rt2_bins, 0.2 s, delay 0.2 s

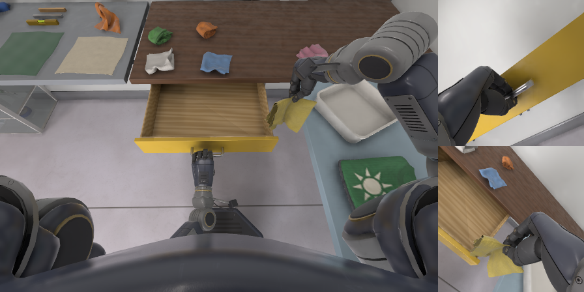R 440 -207 971, 0 0 -100, 98 20 0, 0, tips 17 37 124, 21 50 125, 5 46 125, -12 47 122, -28 49 109. L 382 38 705, 84 0 -54, -54 0 -84, 0, tips 15 -44 123, 19 -52 124, 4 -48 123, -12 -49 122, -28 -59 109. Base. Head 0 63. Camera 99 -2 1343, 45 0 -89, 0 -100 0

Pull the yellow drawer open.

0 128 128 128 128 128 128 254 128 128 128 128 128 128 128 128 128 128 128 128 128 128 128 128 128 128 128 128 128 255 128 128 128 128 128 128 128 128 128 128 128 128 128 128 128 124 128 128 128 128
